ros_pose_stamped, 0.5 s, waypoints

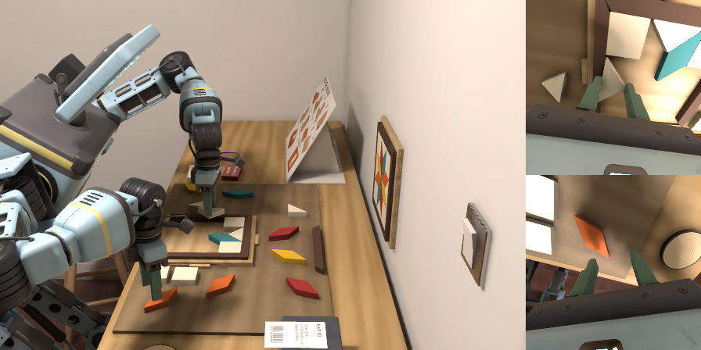R 368 -343 899, 1 0 -100, 47 -88 0, 52. L 463 55 889, 0 0 -100, -13 -99 0, 37. Base. Camera 594 -1408 1600, 1 92 -39, 100 -1 -1
right_pose: {position: {x: 0.3683, y: -0.3432, z: 0.8992}, orientation: {x: -0.970, y: -0.245, z: -0.003, w: 0.000}}
right_gripper: {position: 0.0523}
left_pose: {position: {x: 0.4633, y: 0.0554, z: 0.8886}, orientation: {x: 0.998, y: -0.065, z: -0.002, w: 0.002}}
left_gripper: {position: 0.0372}
base: {forward: 0.0000, left: 0.0000, turn_left: 0.000}

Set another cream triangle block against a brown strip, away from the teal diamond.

right_pose: {position: {x: 0.3685, y: -0.3430, z: 0.8990}, orientation: {x: -0.970, y: -0.245, z: -0.003, w: 0.000}}
left_pose: {position: {x: 0.4606, y: 0.0519, z: 0.8852}, orientation: {x: 1.000, y: -0.024, z: -0.004, w: 0.002}}
left_gripper: {position: 0.0293}
base: {forward: 0.0000, left: 0.0002, turn_left: 0.000}
